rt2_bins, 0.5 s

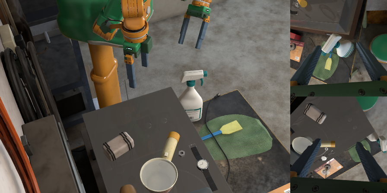R 271 -364 490, 0 0 -100, 0 100 0, 80. L 320 -25 344, -4 -66 -75, -85 42 -32, 80. Camera 608 -1029 1227, -29 60 -75, 92 38 -5

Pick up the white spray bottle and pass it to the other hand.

0 128 128 128 128 128 128 0 128 127 93 95 157 184 0
